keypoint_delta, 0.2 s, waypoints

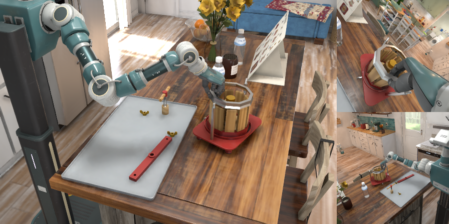R 161 704 1153, 1 100 3, 99 -1 12, 0, tips 16 39 123, 23 54 125, 7 52 124, -10 43 56, -22 42 51. Base. Camera 904, -1 56 83, 100 2 0

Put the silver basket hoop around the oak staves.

R499505500496499499505499500t503517493i498490496m499492497r500499500l500500500 B500500500
